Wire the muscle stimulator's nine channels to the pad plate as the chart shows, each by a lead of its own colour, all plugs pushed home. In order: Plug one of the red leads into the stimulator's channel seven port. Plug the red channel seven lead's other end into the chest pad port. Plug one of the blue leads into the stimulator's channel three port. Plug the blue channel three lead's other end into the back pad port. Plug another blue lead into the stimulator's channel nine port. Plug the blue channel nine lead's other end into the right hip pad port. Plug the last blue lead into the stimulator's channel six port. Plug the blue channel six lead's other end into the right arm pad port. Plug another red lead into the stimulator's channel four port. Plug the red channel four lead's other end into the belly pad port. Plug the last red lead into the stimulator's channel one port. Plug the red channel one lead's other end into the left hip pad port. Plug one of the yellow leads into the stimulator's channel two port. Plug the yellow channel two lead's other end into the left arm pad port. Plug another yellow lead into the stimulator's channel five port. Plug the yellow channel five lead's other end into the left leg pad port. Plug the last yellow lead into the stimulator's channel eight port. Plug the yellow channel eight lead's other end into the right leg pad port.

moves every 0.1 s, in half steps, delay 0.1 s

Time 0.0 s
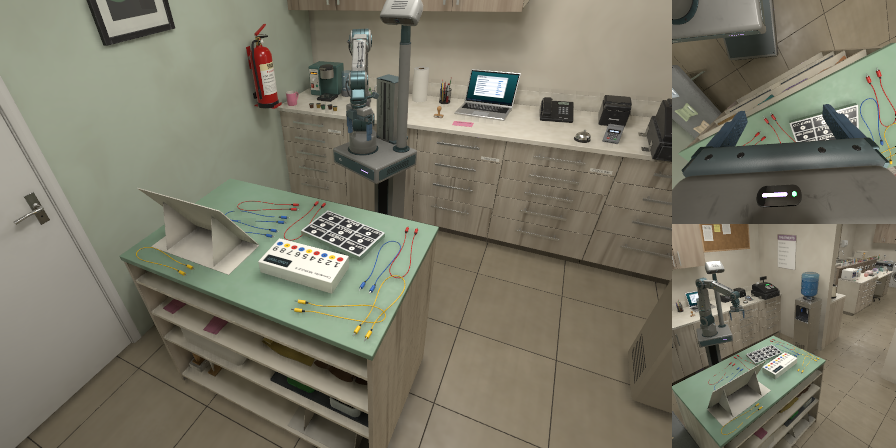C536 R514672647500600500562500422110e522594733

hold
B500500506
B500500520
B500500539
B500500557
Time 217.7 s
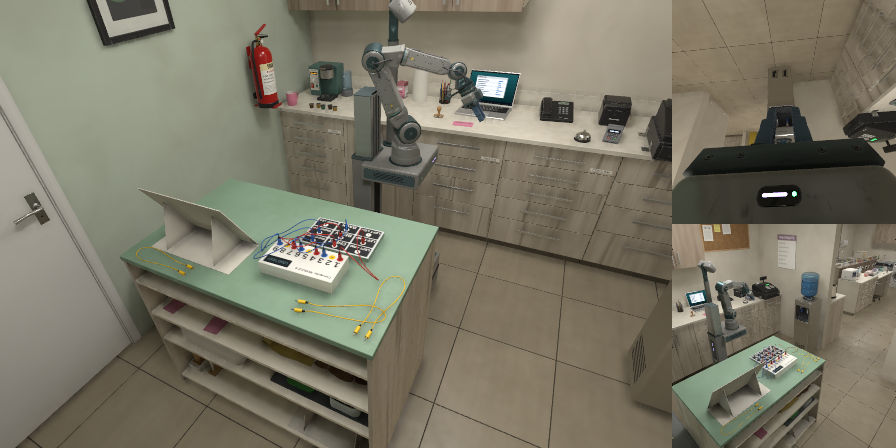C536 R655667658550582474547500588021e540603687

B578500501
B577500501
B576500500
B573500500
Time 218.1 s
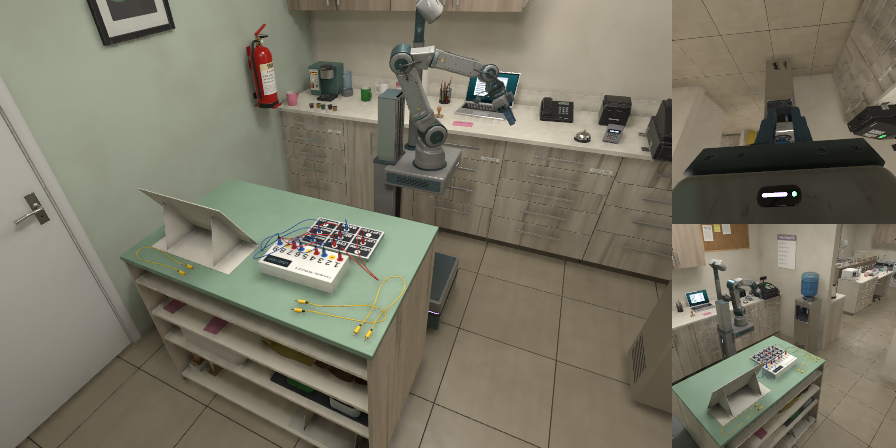C536 R683667644550582474546500589021e568603673

B570500500
B566500500
B561500500
B554500500
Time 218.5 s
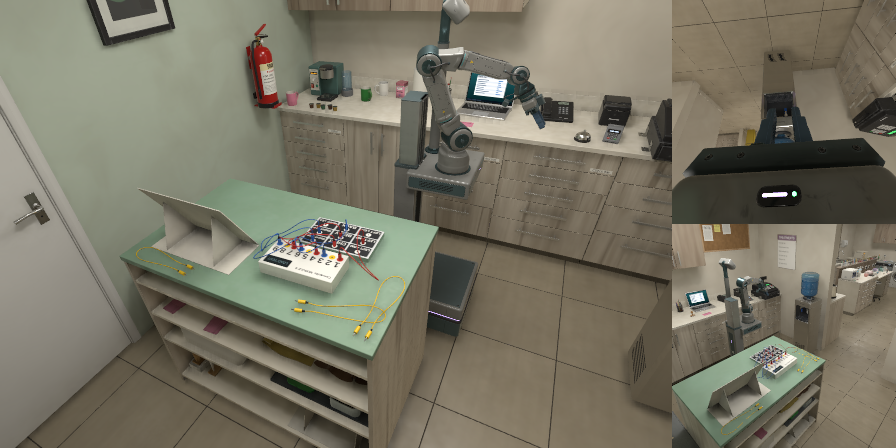C536 R707667631550582474546500589021e592603660

B547500500
B540500500
B532500500
B523500500
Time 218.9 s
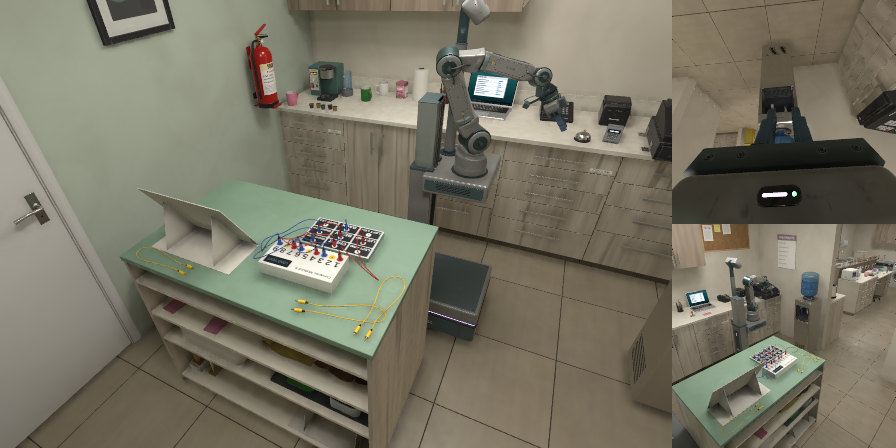C536 R722667623550583474546500589021e607603652

B514500500
hold
hold
hold
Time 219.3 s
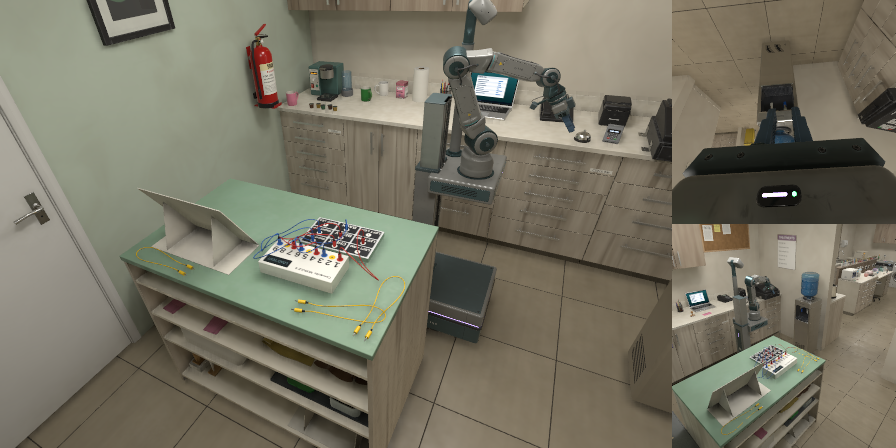C536 R725667622550582474546500589021e610603651

hold
hold
hold
B503500496
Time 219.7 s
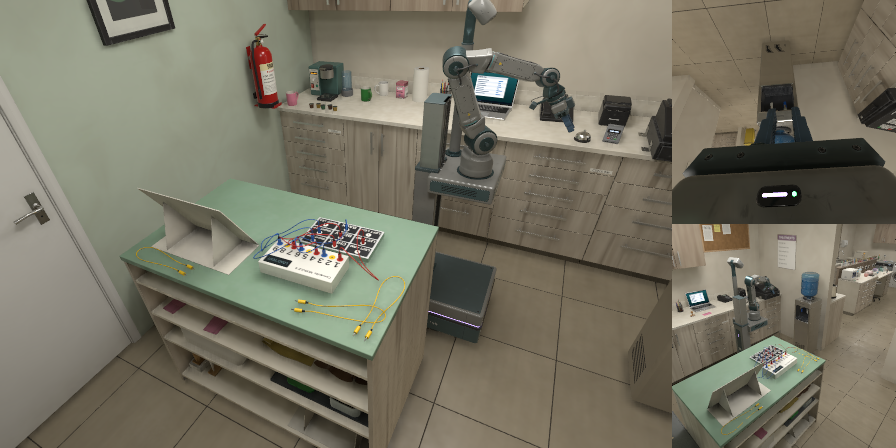C536 R725667622550582474546500589021e610603651

B507500490
B512500482
B516500474
B521499466
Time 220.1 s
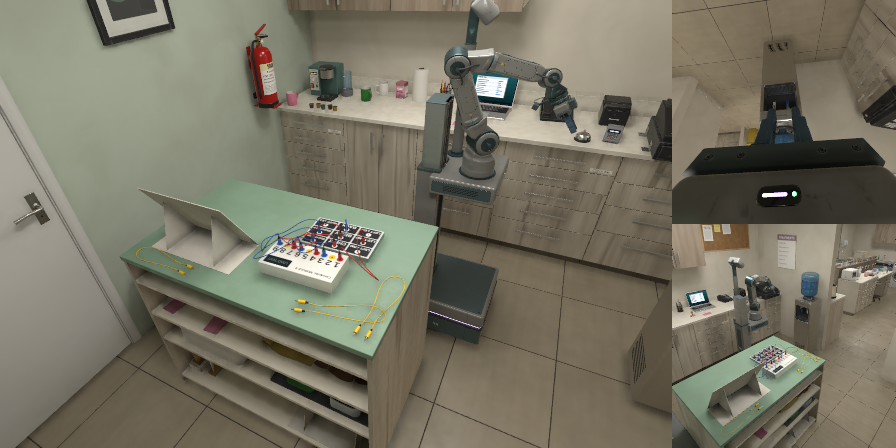C536 R726667616549582472550500587021e612603650

R501500498 B526499459
B531499454
B535498449
B538498442
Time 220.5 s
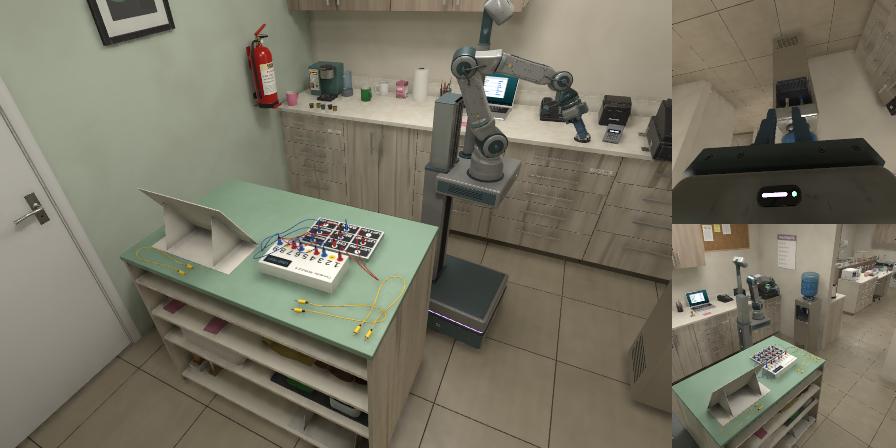C536 R729667600545582466560500580021e620603647

B542497436
R499500498 B545497433
B549497426
B551496423
